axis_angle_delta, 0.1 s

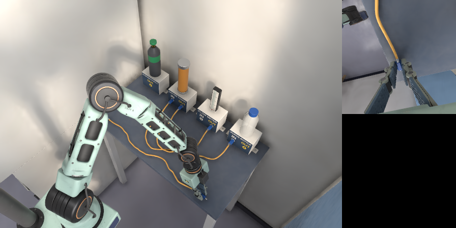R 349 -312 40, -5 -30 -95, 99 -15 0, 14. Base. Camera -61 -420 1167, 49 30 -82, 51 -86 0

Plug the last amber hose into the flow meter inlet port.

position: 1.1 0.0 2.6; rotation: 0.00 0.00 1.00 8.0; gripper: 0.0
base: 0.0 0.0 0.0
